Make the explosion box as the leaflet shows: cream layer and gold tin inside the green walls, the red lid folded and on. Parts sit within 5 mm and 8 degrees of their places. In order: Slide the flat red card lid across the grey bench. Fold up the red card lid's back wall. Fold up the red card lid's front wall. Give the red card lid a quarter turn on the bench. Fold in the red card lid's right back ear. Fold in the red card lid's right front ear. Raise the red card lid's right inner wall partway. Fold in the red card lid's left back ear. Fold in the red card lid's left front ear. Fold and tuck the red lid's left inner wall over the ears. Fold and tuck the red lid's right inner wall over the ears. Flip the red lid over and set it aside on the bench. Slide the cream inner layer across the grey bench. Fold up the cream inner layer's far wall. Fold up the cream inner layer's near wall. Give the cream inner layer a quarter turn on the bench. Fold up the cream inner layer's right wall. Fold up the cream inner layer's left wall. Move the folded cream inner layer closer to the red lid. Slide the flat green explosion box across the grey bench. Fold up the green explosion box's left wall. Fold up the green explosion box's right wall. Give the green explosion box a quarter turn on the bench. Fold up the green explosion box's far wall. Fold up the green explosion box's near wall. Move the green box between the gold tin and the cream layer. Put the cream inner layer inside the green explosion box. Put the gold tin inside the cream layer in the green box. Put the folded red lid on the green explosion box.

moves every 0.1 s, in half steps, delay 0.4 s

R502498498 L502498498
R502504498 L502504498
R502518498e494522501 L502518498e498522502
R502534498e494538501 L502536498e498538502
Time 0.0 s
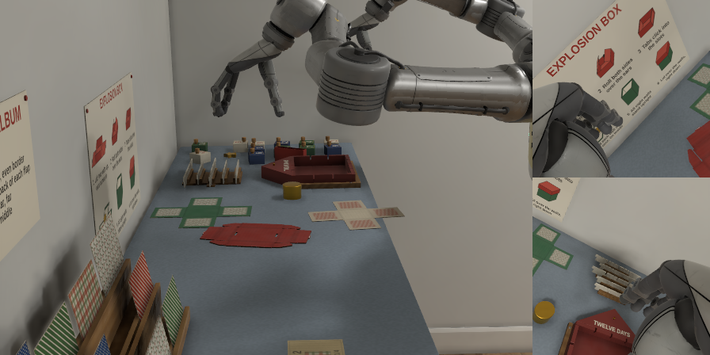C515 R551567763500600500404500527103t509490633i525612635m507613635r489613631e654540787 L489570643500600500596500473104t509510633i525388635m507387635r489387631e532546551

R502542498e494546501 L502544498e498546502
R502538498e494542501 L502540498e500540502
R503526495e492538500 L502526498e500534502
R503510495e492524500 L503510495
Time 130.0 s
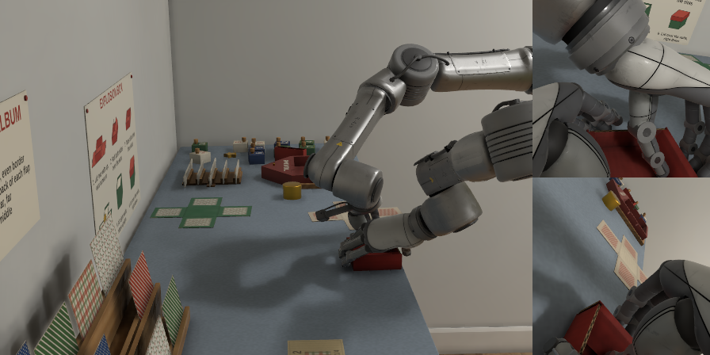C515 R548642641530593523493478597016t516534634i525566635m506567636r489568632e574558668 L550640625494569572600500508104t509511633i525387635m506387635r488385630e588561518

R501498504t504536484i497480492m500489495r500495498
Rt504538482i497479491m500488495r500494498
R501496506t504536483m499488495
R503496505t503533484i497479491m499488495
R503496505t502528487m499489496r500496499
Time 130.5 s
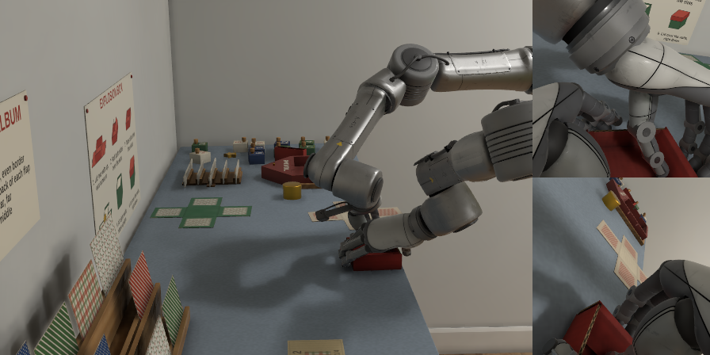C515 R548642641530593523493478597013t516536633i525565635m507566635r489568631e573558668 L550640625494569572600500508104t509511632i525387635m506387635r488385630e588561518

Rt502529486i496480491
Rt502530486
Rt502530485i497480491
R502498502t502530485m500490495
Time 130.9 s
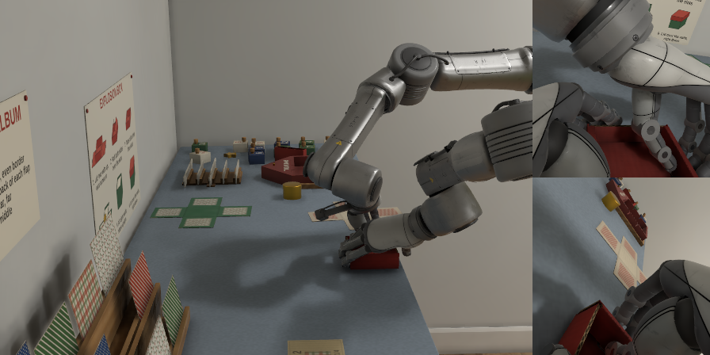C515 R548641642530593523493478597003t517542632i525562634m506562634r489564630e573558669 L550640625494569572600500508104t509511632i525387635m506387635r488385630e588561518

Rt502530485i497479491
Rt502530485i495481491r500497499
Rt502531484i493482492r500496499
Rt502532484i492484493
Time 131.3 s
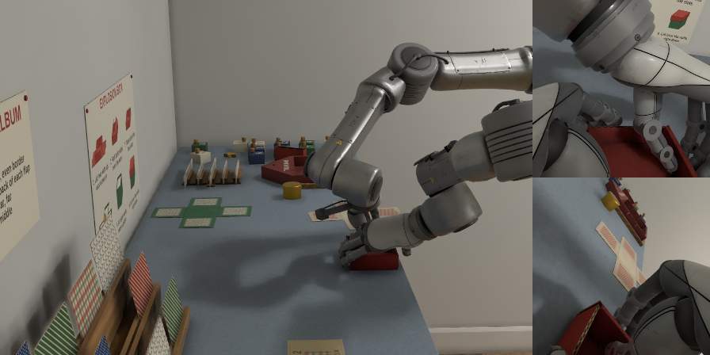C515 R548641642530593524493478597003t517542632i526561634m506562634r489563630e573558669 L550640625494569572600500508104t509511632i525387635m506387635r489385630e588561518

Rt502531484i495482491
Rt502531484i498479490
Rt501531485r500497499
Rt501531485
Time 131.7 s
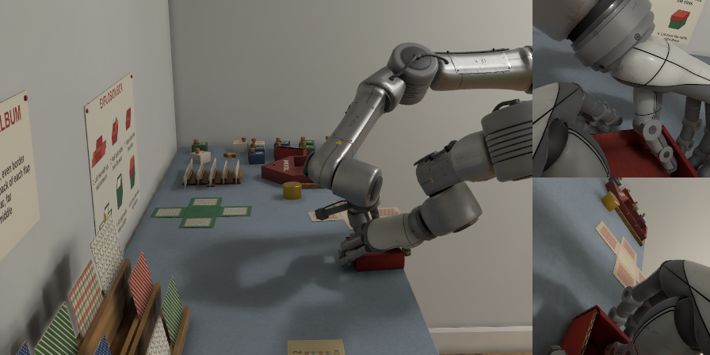C515 R548641642530593523493478597003t517542632i524561635m507561634r489562630e573558669 L550640625494569572600500508104t509511632i525387635m506387635r489385630e588561518

Rt501530485
Rt501531484 Lr500501501
R503498504t500531484
Rt500530485
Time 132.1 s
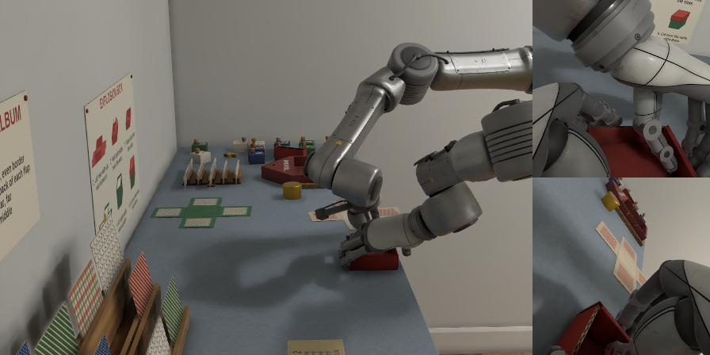C515 R548641642530593523493478597003t517542632i519561634m507561634r489562630e573558669 L550640625494569572600500508104t509511632i525387635m506387635r489385630e588561518

Rt500530485
Rt499530485i502479490
Rt499530485
Rt499530485
R503500504502500502500t497525489i493490496m499492497
R502504502t497521492i492495498m499494498r500497499
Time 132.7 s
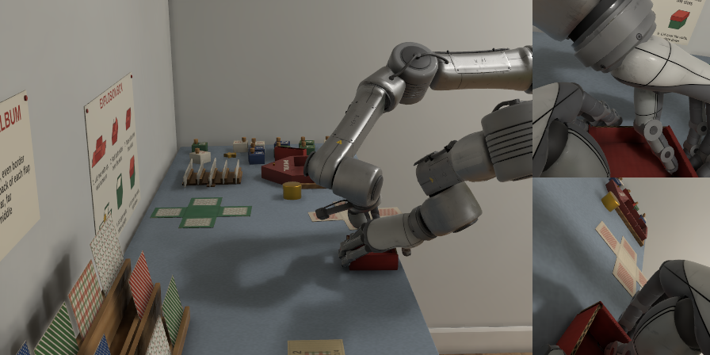C515 R548641642530593523493478597003t517542632i519561634m506561634r489562630e573558669 L550640625494569572600500507104t509511632i525387635m506387635r489385631e588561518

R502504502502500502500t496517494i493496498m499495498
R502504502t495513496i496492497r500498500
R502504502502500500500t495510497m500495498
Rt494509497i498492497m500496498r500499500
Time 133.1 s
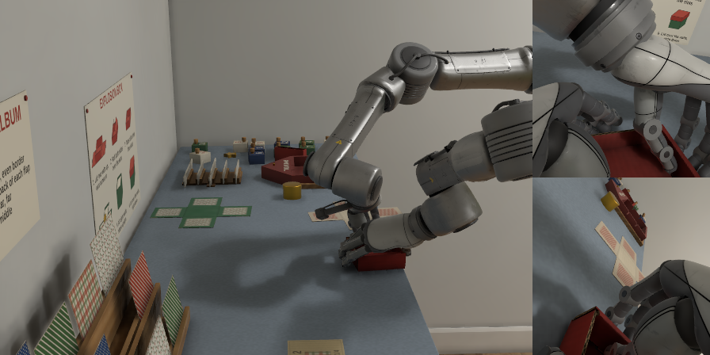C515 R548641642529593524493477597003t517541633i529559634m507562634r489564631e573558668 L550640625494569572600500508104t509511632i525387635m506387635r489386631e588561518

R502504502t494508497
Rt494508497i499493497m500497498
Rt494507498
Rt494507497i499494498m500497499
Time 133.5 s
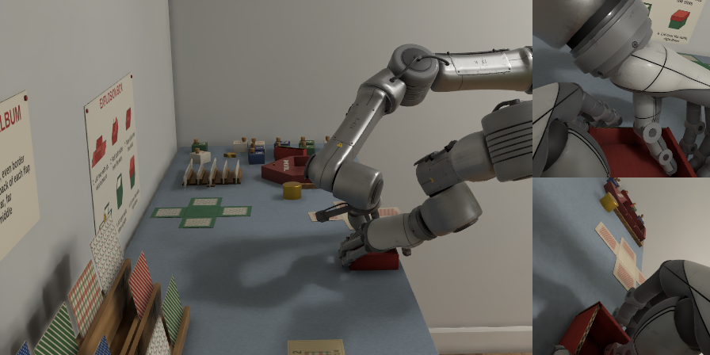C515 R548642642529592525493475597005t517541633i525562635m507562635r489563631e574559667 L550640625494569572600500508104t509511632i525387635m506387635r489386631e588561518

Rt494507497
Rt494507497
R502498502t495507498
Rt495507498
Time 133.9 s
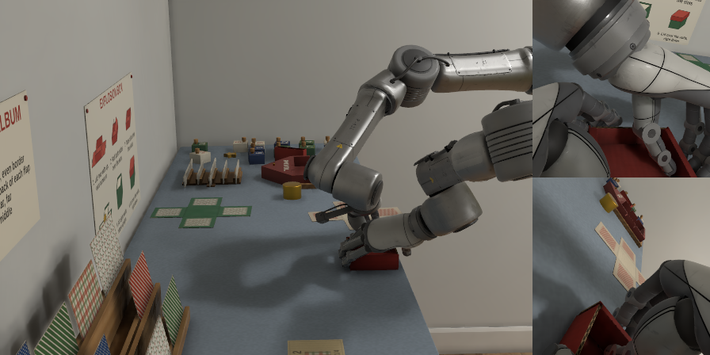C515 R548642642529592526493475597005t517540633i525562635m507562634r489563631e574559667 L550640625494569572600500508104t509511632i525387635m506387635r489386631e588561518

Rt495507498
Rt495508498
Rt495508498r501499500
Rt497504499i499497499m500498500r500499500 Lt500503498i500497498m500497498r500497498
Rt500500499i500499500m500499500r499500500 Lt499507496i500491495m500493496r500493496
Rt500499500i500501500m500501500r499501500 Lt499508495i500488494m500492495r500492495
hold
Rt500499500i500501500m500501500r501502500
Rt500499500i500501500m500502500
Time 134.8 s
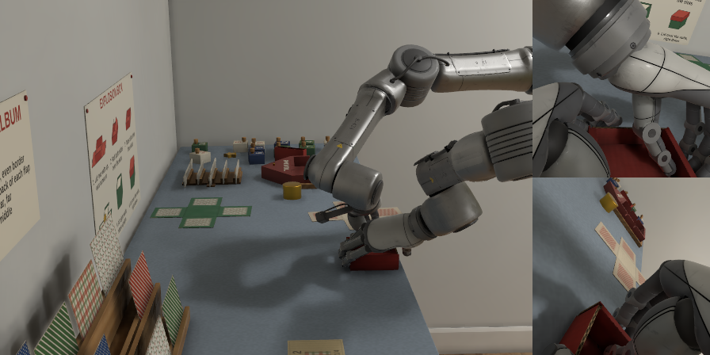C515 R548642642529592525493476597007t517539633i525562635m507562635r488563631e574559668 L550640625494569572600500508104t508515630i524385634m506382632r489382629e588561518

Rt500497500i500503500m500503500r500503500
Li501496497
Ri500503500m500503500r500503500 Li501496497
Rt500499500i500502500 Li501496497
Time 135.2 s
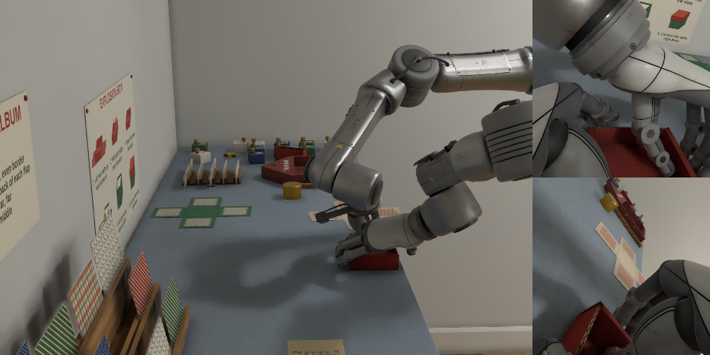C515 R548642642529592525493475597010t516537633i525564635m507564635r489565631e574559668 L550640625494569572600500508104t508519627i524379631m506378630r488378626e588561518

R503498504494502509500t500498500i500502500m500502500r500502500 L498492498500504500500i500496497e503498495
R502496508480510524500t500498501 L486480491500516498500i500496497e512480487
R502496510471512537500e492446563 L481462477500518498500i500496497e525464474
R504498511466506542500t500499501e498434564 L488442460500512500500e540460455
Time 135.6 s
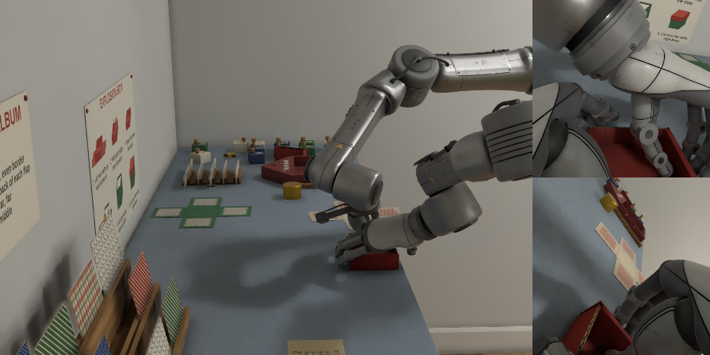C515 R548642642529592525493475597015t516535633i525567635m507567635r489568631e574559668 L550640625494569572600500508104t508519627i525379631m506378630r488378626e588561518

R506496509473502536500t500501500i500498500m500497500r500497500 L495436456504504501500e545468452
R505496505486500519500t501505500i500496500m500496500r500495500 L500452467508500500500e536490464
R502498502495500505500m500496500 L498466482514500499500e529506470
Ri500496500m500496500r500495500 L495468487518500498500e529516470
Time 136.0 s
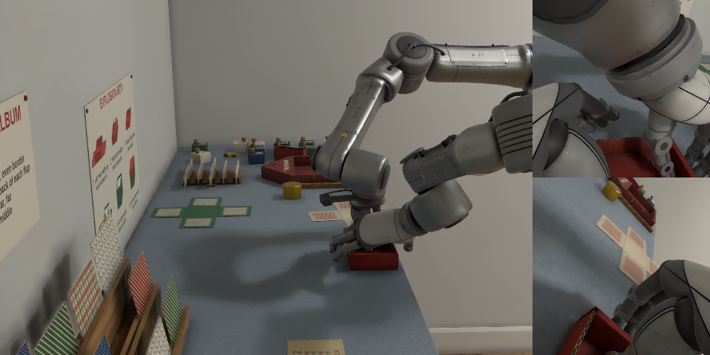C515 R547642643508599507502493600018t516533634i525568635m507568635r488569631e573548678 L547633620502570572600500498104t508519627i525379631m506378630r489378626e593555512

Rt501504500i500496500m500496500r500495500 L497464484520500500500e532520467
Ri500496500m500495500r500495500 L499460484520500500500e533520469
R502492502t500499500i500496500m500495500r500495500 L501460484520500500500e528514476
R503484504t500505498i499498499m500499499 L499462484522500500500e526516478
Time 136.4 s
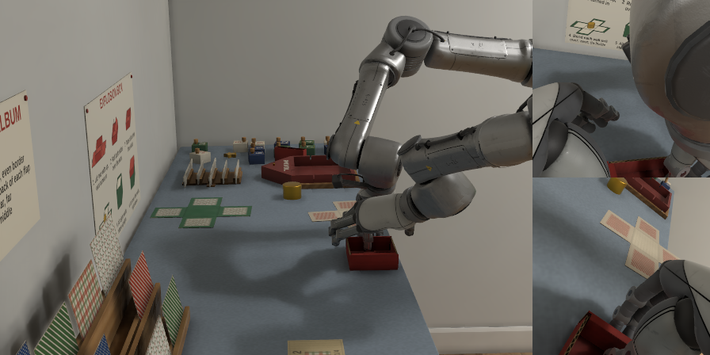C515 R547642643499600500502500600010t516538634i525564635m507564635r488564631e573545682 L546624615502563577600499498104t508519627i525379631m506378630r489378626e600554504

R499462504494500499500t502515494i499494497m499498498r500498500 L497460486522500500500e526516478
R498440509480500500500t503526490i498491495m499497497 L499462484522498500500e525510481
R497432515459500500500t503526490i498488496m499495498r500496498 L499460486520498500500e523510483
R498444523437498500500t502523491i498488495r500494498 L500458488520500500500e520506486
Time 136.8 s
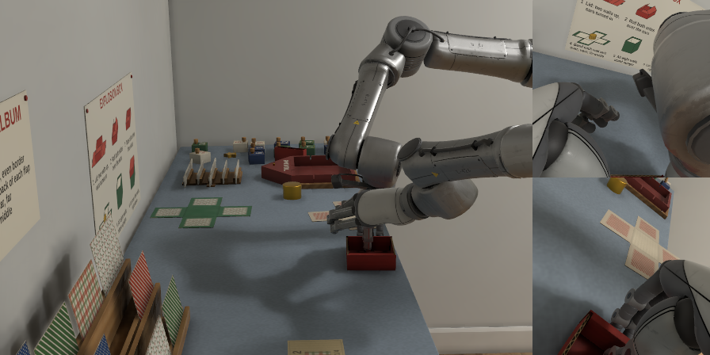C515 R547640643500600500502500600007t516537634i525561635m507560635r488558632e573544683 L545614611502549587600500498104t508519627i525379631m506378630r489378626e607557498

R501464524423498501500t502522491i498486495m500494497 L496462491522500500500
R500476520416500500500t502521491r501495498 L497460495522500500500
R500484512416500500500t502522491r501496498 L499468504522500500500
R498488502414498501500t502522491m500495498 L500476520518500500500
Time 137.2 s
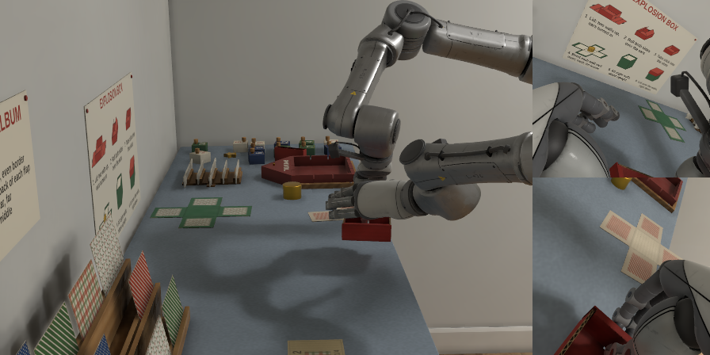C515 R546629644499597474502526597004t517541633i525562635m506561635r488558631e575536703 L545607608501538592600499499104t508519627i525379631m506378630r489378626e613559494

R497490495414498501500t501522491r500496498 L501488535514500499500
R494494491414500501500t501522491 L500496543
R491496485414500501500t501522491 L501504545504498501500
R490498480414502501500t501522491 L503506544
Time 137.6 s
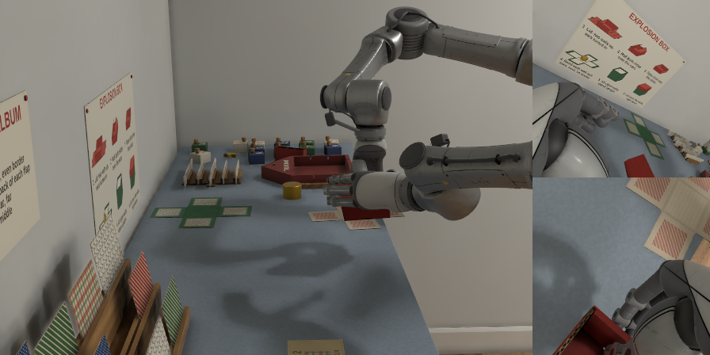C515 R546624644499566425501575566004t517541634i525562635m506560634r489558631e584546737 L544600609501524597600500499104t508519627i525379631m506378630r489378626e615564492

R490498480421502502500t501522491 L504508540
R492500481435502501500t501522491 L502506532500500500500e476520521
R495500487453502501500t501522491 L502504522e482508514
R498500492476502501500t501522491 Le489502508
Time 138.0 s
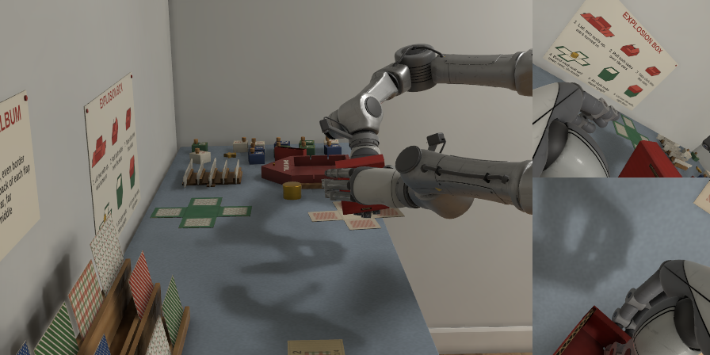C515 R544620639500513401501599513004t517541634i525562635m507560635r489558631e595574755 L544600618501521598600500499104t508519627i525379631m506378630r489378626e611576495

Rt501522491
Rt501522491
Rt501522491
Rt501522491
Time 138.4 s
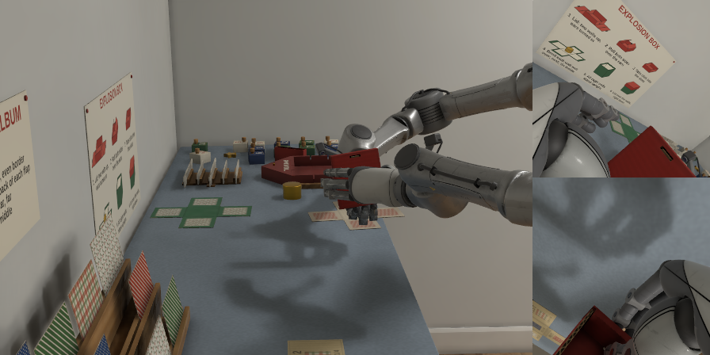C515 R543619637499481402500598480004t517541634i525562635m507560635r489558631e602597756 L544601623501521598600500499104t508519627i525379631m506378630r489378626e608580498

Rt501522491
R502500500t500522491
Rt500522491
Rt500522491
R504498499t500521491
Rt500521491
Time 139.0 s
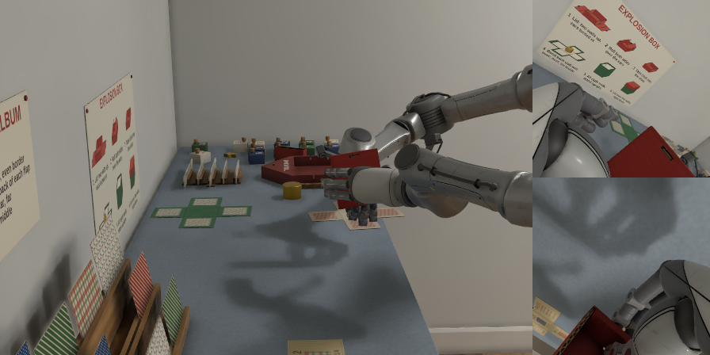C515 R543619637499480402500598480004t517541634i525562635m507560635r489558631e602597755 L544601623501521598600500499104t508519627i525379631m506378630r489378626e608580498

R502498500t500521491 L501500504500500498500
Rt500521491 L493504528495498487500
Rt500521492 L486510554493496473500
Rt500521492 L488512564493496477500
Rt500521492 L497510556
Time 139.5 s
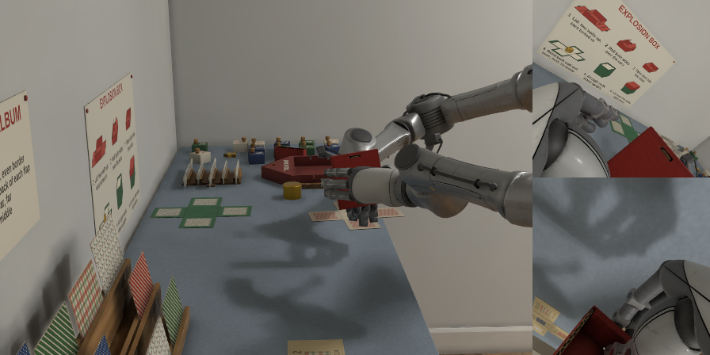C515 R543619636499480402500598480004t517541633i525562635m507560635r489558631e602598755 L544601623501521598600499499104t508519627i525379631m506378630r489378626e608580498

Rt500522492 L504508540
Rt500522491 L506506527
Rt500522491 L503502516
Rt500522491 L501500506500500500500
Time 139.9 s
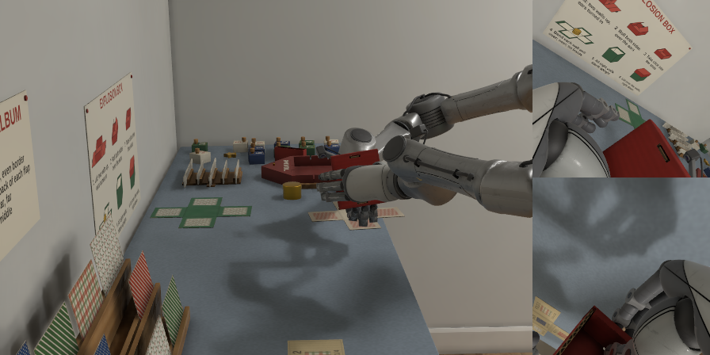C515 R542619637499480402500598480004t517541634i525562635m507560635r489558631e602598755 L541604634502524597599486501104t508519627i525379631m506378630r489378626e598579507

Rt500521491
Rt499521491 Lt500499501i500504502m500501501r500501501
Rt499521491 Lt500495503i500513504m500504503r500505503
Rt499521491 Lt501492505i500516504m500508505r500508505
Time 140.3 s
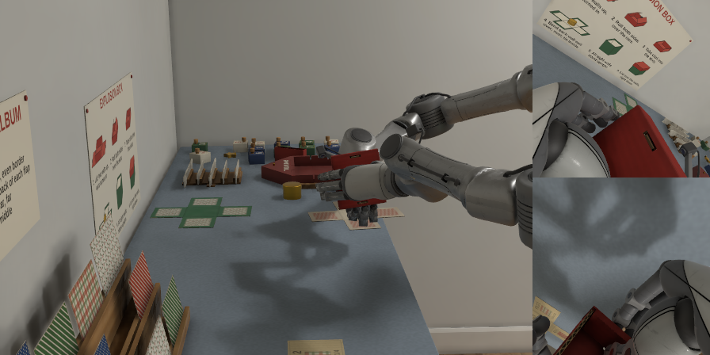C515 R543619636499480402500598480004t517541634i525562635m507560635r489558631e602597755 L541605638502524597599486502104t508519627i525379631m506378630r489378626e596583510

Rt499521491 Lt501490506i500514502m500510505r500510504
Rt499521492 Lt501489504i500496499m500511503r500511503
Rt499521492 Lt500498500i500492498m500511501r500511501
Rt499521492 Lt500498500i500498499m500499500r500506500
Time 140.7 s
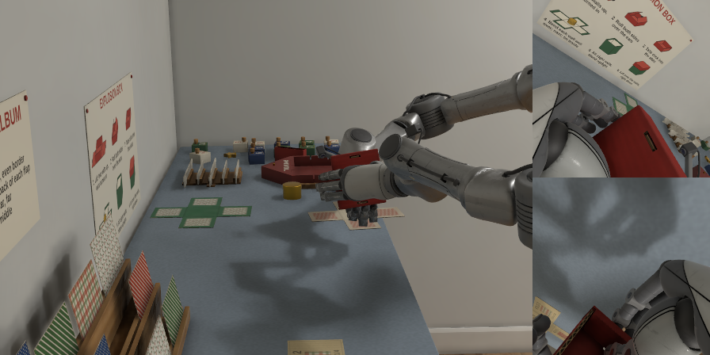C515 R543619636499480402500598480004t517540633i525561635m507560635r489558631e602597755 L541605638502524597599486501104t508516630i525392636m506382633r489382629e596583510

Rt499521492 Lt500490503i500507501m500498500
Rt499521492m500496498 Lt500480505i500511502m500499501
Rt499521491 Lt500475505i499510501m500504500
Rt499521491 Lt500477504i499509501
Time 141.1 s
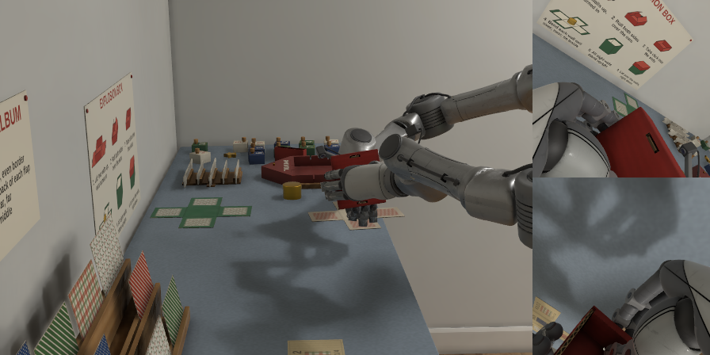C515 R543619637499480402500598480004t517541633i525562635m507560635r489558631e602598755 L542605638502524597599486501104t509511632i525389635m506394635r489394631e596583510

Rt499521492 Lt500479503i499510501m500502500
Rt499521492 Lt500480503
Rt499521492 Lt499480503
Rt498521492 Lt499481503
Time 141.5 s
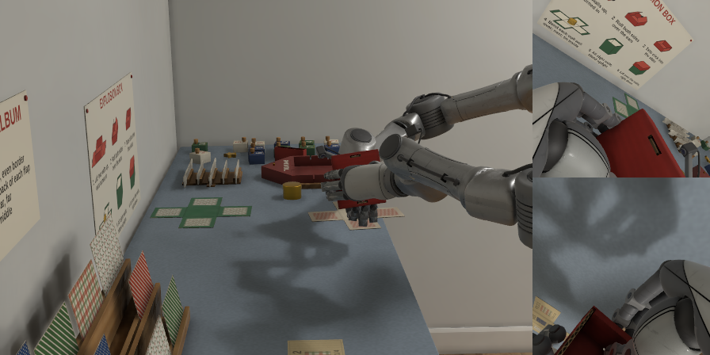C515 R543619637499480402500598480004t517541633i525561635m507560635r489558631e602598755 L541605638502524597599486501099t509508634i525393636m506393636r489395631e596583510

Rt498521492 Lt499481503
Rt498521492 Lt499480503
Rt498521492 Lt499480503i499510501
Rt498521492 Lt499480503i499510501
Rt498521492 Lt499480503i499510501
Rt498521492 Lt499480503i499510501
Rt498521492 Lt499480503i499510501
Rt498517494i498489496r500496498 Lt499480503i499510501
Rt499506498i499496498m500499499r500499499 Lt499480503i499510501
Rt500499500i500501500m500501500r500501500 Lt499480503
Lt499480503
Rt500499500m500501500r500501500 Lt499480503
Rt500499500i500501500m500501500 Lt499481503
Rt500498500i500502500m500503500r500502500 Lt499480503i499511501m500502500r500502500
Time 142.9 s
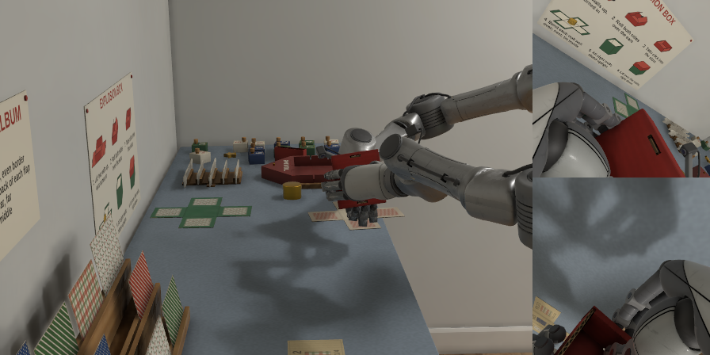C515 R543619637499480402500598480005t517540634i524562635m507561635r489559631e602598755 L541605638502524597599486502098t509508634i525393637m506394636r489395631e596583510

Rt499494500i500506500m500506500r500507500 Lt499480503i500511501
Rt499492500m500506500r500509500 Lt499480503i500511501
Rt499492500i500503500 Lt499480503i499511501r500504501
R502498502t499494500i500501500 Lt499480503i499511501
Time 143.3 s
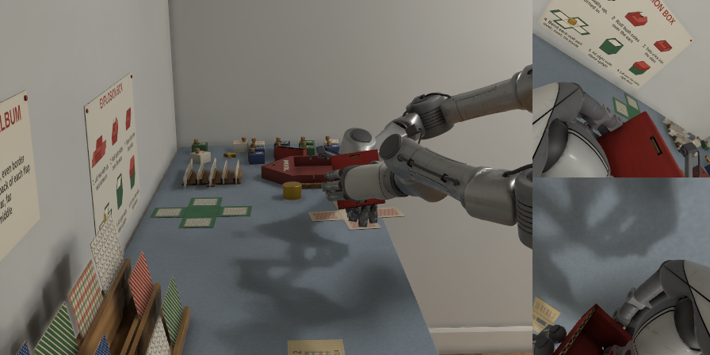C515 R543619637499480402500598480008t517538634i525564635m507563635r489560632e602598755 L541605638502524597599486501095t509506634i525395637m506394636r489395631e596583510

R502500512 Lt499480503i499511501
R503504526t500498501e510498510 L502498500t499480503i499510500r500502500
R503508544t500501501e522502520 L502496489t499480503
R504510560t500503500e530500527 L501494475498500500500t498480503i499510500
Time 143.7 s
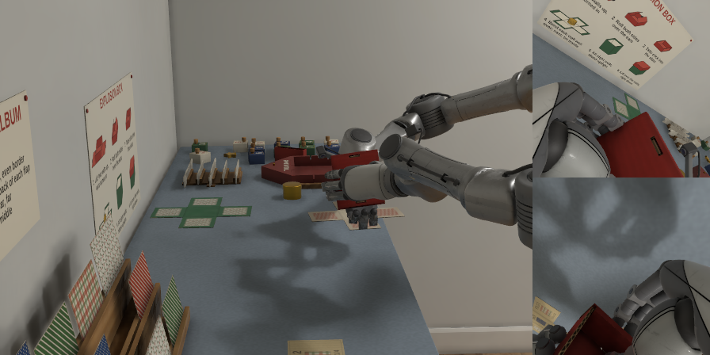C515 R543619637499480402500598480021t515531634i525569635m507569635r489569632e602598755 L541605638502524597599486501095t509506634i525395637m506395636r489396631e596583510

R513510587512500500500 L494494448490502502500t498482502m500503500r500504501
R528506609527500501500 L485496424480504504500t498483502r500505501
R539498600539500500500t500501500e528454537 L473504418468504504500t497484502e507352486
R543490573545498499500e520394539 L465512427460504504500t497484502i500511502e496348513
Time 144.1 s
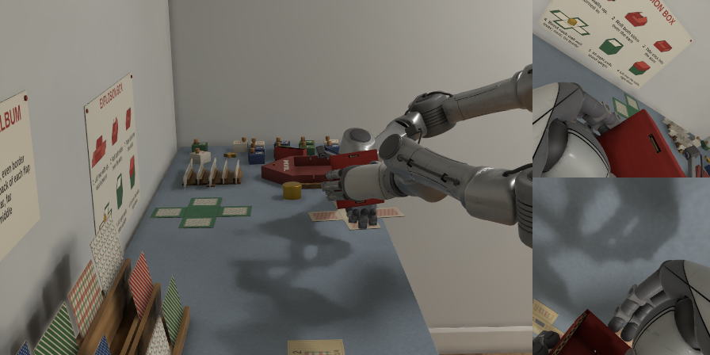C515 R543621645499480402500598480023t515530634i525569635m507569635r489570632e607597760 L541604636502524597599486502093t510504635i525396636m506394636r489394631e597581508

R544490556549500498500 L461518436454504505500t497484502e486348540
R539486551545500501500 L462516440458504506500t497484502e487374546
R535490542541498500500 L467516447462502506500t497484502e496442521
R532488536536498499500 L468516451464502505500t496484502e500500500
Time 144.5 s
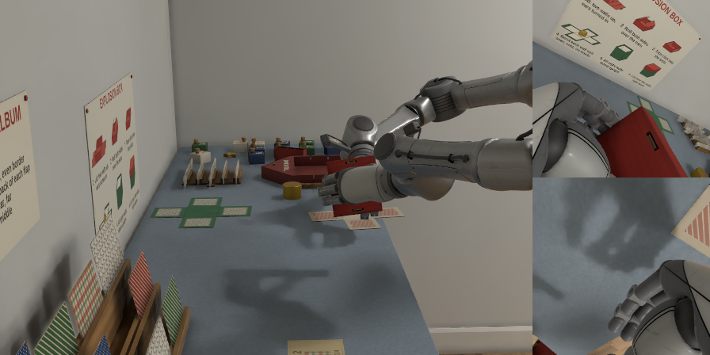C515 R548622663499500400500600500021t515531634i525569635m507569635r489570632e615583771 L537606622504540592599488501093t510504635i525395636m506394636r489394631e600555505

R531488533535498499500 L475520456466504505500t496484502e498512498
R538488539543498500500 L467524447458504506500t496484502e492496510
R554486556559498498500 L454532432442504508500t496484502i499510501e481478528
R558482566565500499500 L447548431430504508500t496484502e464466554
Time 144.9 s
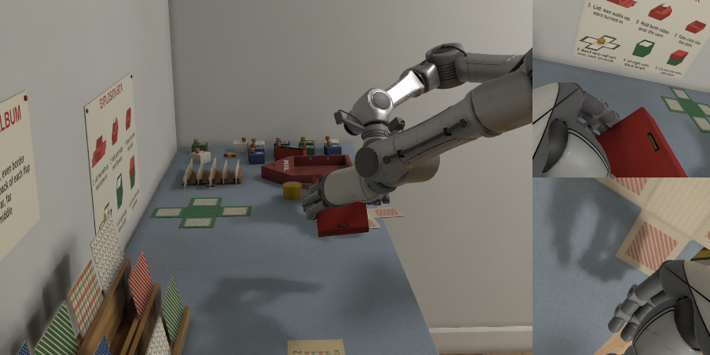C515 R557621674498532405500595532021t515532634i525569635m507569635r489570632e617563774 L528611609503566575600493502093t510504635i525396636m506395636r489395631e599540509

R550484557557500499500 L451570451424504505500t496484502e440466588
R532490538540500498500 L461582477425502505500t496484502e426478611
R514496520520498500500 L471580500435500503500t495484502e429494614
L485568509454500503500t495484502e444510595
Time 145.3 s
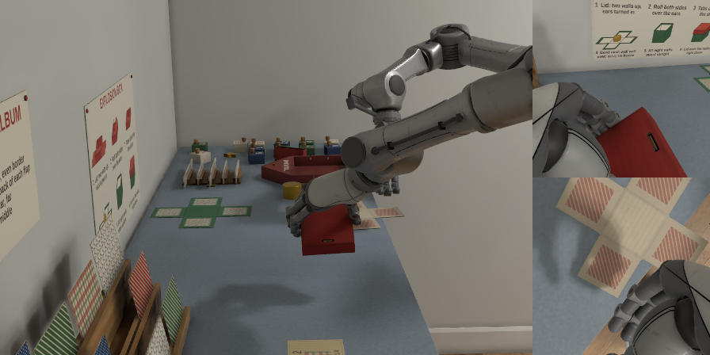C515 R565620684499559419500581559021t515532634i525569635m507569635r489570632e620550774 L520617596502586551600497500093t510505635i525396636m506395636r489395631e596536514

L498550509476500503500t495484502
R503496495502500500500 L503534504t495484502
L506524499498500500500t495484502
L504514499t494484502m501503501
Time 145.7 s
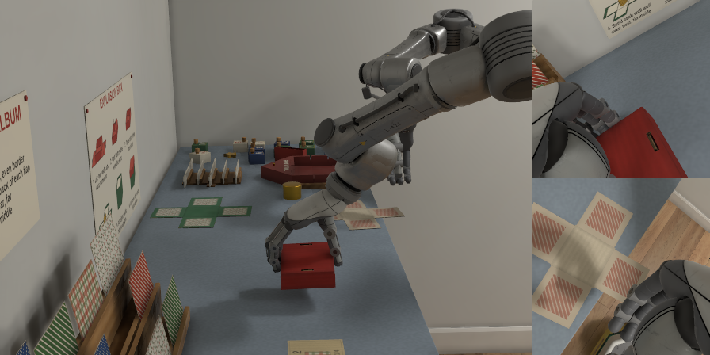C515 R570620691499576435500565576021t515532634i525569635m507569635r489570632e619546773 L513634590501600506600499499093t509505635i525396636m506395636r489395631e583534534

L502506500t494484501
Lt497491501i500505501m500501500r500502500
Lt500499500i500501500m499500499r500499500
Lt500501500i500499500m499499499
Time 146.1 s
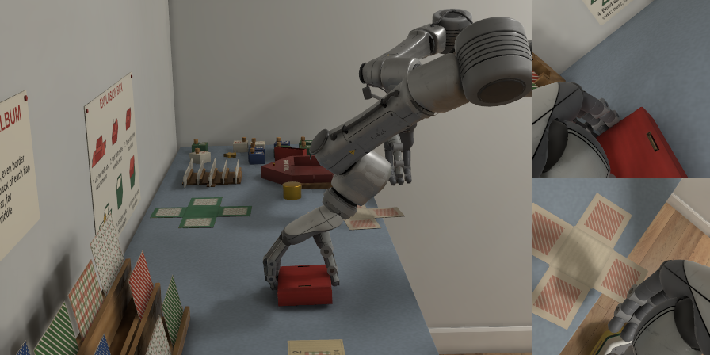C515 R570620691499577436501564577021t515532634i525569635m507569635r489570632e619546772 L512641591500600500600500499094t509505634i525396636m506395636r489395631e581537537

Li500499500m500498500r500499500
Lt500500501i500498500r500499500
Lt500500501m500498500r500498500
Lt500504498i500498501m500496500r500495500
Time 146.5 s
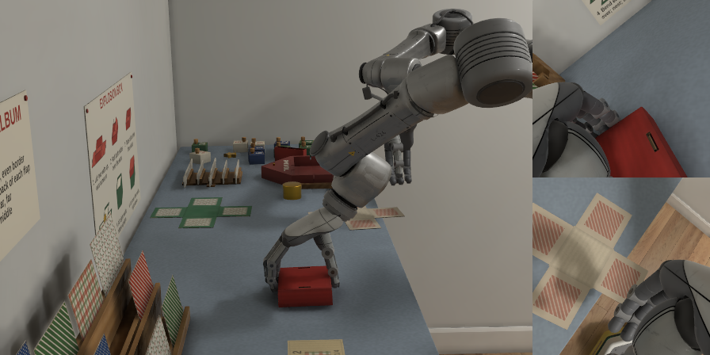C515 R570620691499577436501564577021t515532634i525569635m507569635r489570632e619546772 L512641591500600500600500499095t509506634i525396636m506395636r489395631e581537537

Lt499510495i500490497m500490497r500489498
Lt499511494i500489496
Lt499505497i500492497r500494498
Lt500499501
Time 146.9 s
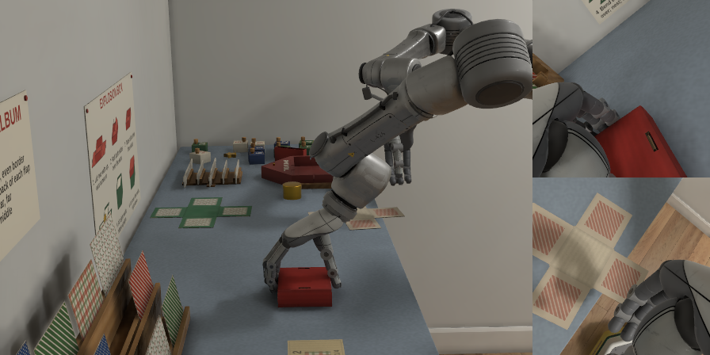C515 R570620691499577436501564577021t515532634i525569635m507569635r489570632e619546772 L512641591500600500600500499100t509508633i525393636m506393636r489393631e581537537

hold
Li500501500
hold
hold
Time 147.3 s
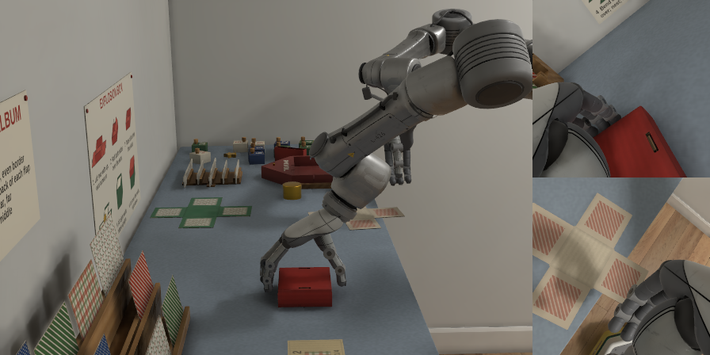C515 R570620691499577436501564577021t515532634i525569635m507569635r489570632e619546772 L512642591500600500600500499104t508517629i525382632m506383633r489383629e581537537

hold
hold
R504498497 L504498497
hold
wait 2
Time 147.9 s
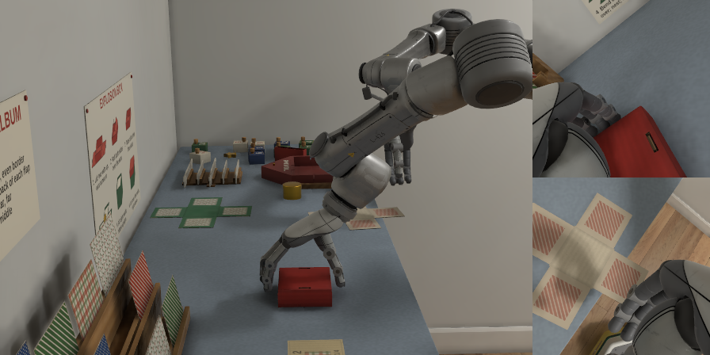C515 R571620691499577436501564577021t515532634i525569635m507569635r489570632e619546772 L512642591500600500600500499104t508515631i525383632m506383633r489383629e581537537

R491498504511486504500t499497500i500504500m500504500r500504500 L502488498
R478500511522472510500t499493500i500507500m500507500r500507500 L502474498
R468502515531460514500t498490500i500510500m500510500r500510500 L502452498
R463502518538454517500t498489500i500511500m500511500r500511500 L506436499502498500500t500498501i500501501m500501501r500502501
R461502520542450518500t498489500i500511500m499511500r500511500 L517426494505488497500t501494503i500504503m500505503r500505502
R462506522542450518500t498489500i500511500m499511500r500511500 L534430487509474492500t501491503i500508503m500508503r500509502
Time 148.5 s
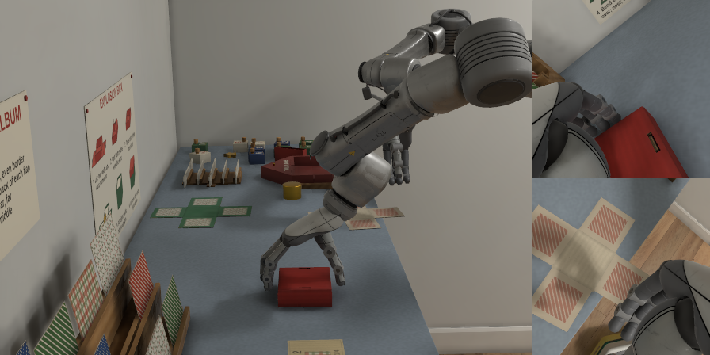C515 R568620693503581442491558581027t515529634i525573635m507572635r489573632e616545770 L512639591500600500600500499104t508515631i525383632m506383633r489383629e582536536

R460510522543450520500t498489500i500511500m500511500r500511500 L554438483513460485500t502489502i500511502m500510501r500511501e530460478
R458516525541450520500t498489500i500511500m500511500r500511500 L569448478518448480500t502489501i500511501m500511500r500511500e532464475
R455536527538454519500t498489499i500511500m500512500r500511500 L576466474522442477500i500507499m500511500r500510500e531476469
R455554527534460516500t498489499i500511500m500512500r500511499 L578484474522442475500t500500499i500507499m500511500r500510500e528490466
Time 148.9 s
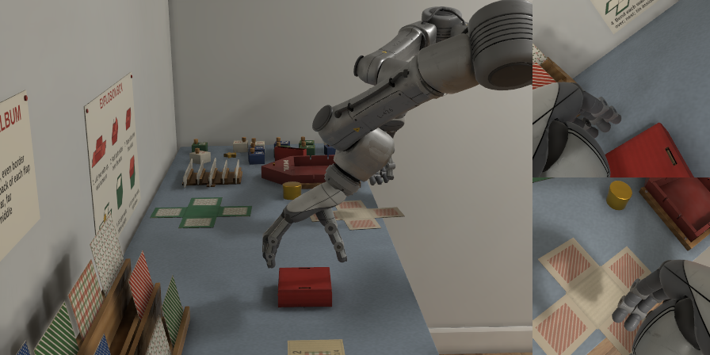C515 R560622698508594468457532584054t513516634i525586635m506586635r488587632e609543765 L516626590502600503600498508104t509510633i525387635m506387635r489387631e587528532

R462564524520476510500t498489500i500511500m500511500r500511499 L578498474522442475500t500502500i500508500m500511500r500510500e526498466
R473562520509490504500t498488500i500511500m500511500r500511500 L578502474522440475500t500498500i500510500m500511500r500511500e525500464
R488538513t498489498i500510498m500511499r500511499 L580502474522440475500t501494500i500511500m500511500r500511500
R499514504t499491497i500509497m500510498r500510498 L582502473520442476500t502490500i500511500m500511500r500511500
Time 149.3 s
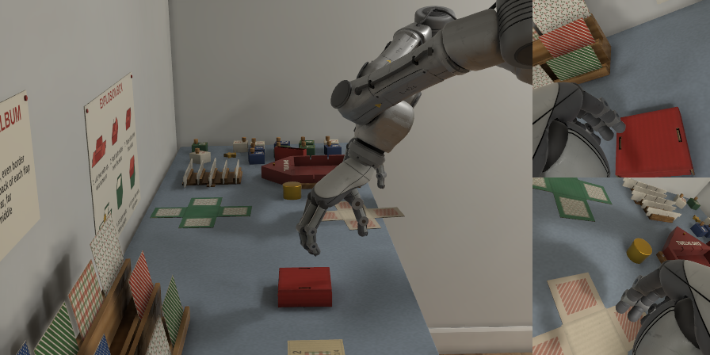C515 R550629705502600496429504570081t511503634i525600636m506601635r488601632e604544761 L531618586512597521588480544083t510500634i525400635m506401635r489401631e594522525

L582502473520442478500t502490500i500511500m500511500r500511500
L582502473522440477500t502489500i500511500m500511500r500511500
L582504473522440477500t502489500i500511500m500511500r500511500e545510452
L580508474522444477500t502489500i500511500m500505500r500504500e548512454
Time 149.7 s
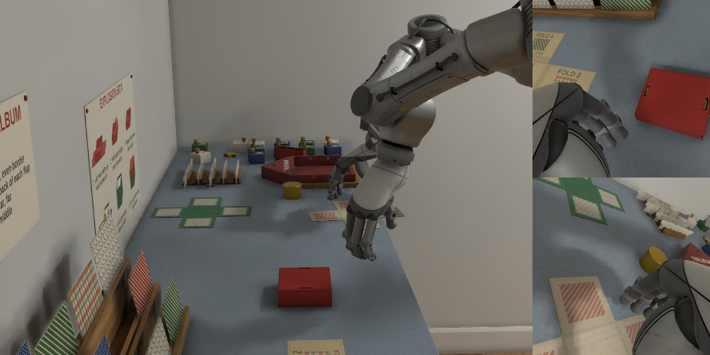C515 R546638707501600500425500567103t509488632i525615633m506615634r488616630e601549760 L549618581513589543554457572062t511494634i525414636m506417635r489416631e601521517

L569508478518452480500t502489500i500505500m500505500r500504500
L552508485513464483500t502489500i500504500m500503500r500503500
L529506492506480491500t502489500i500502500
L512502498t500497499i500505499m500502499
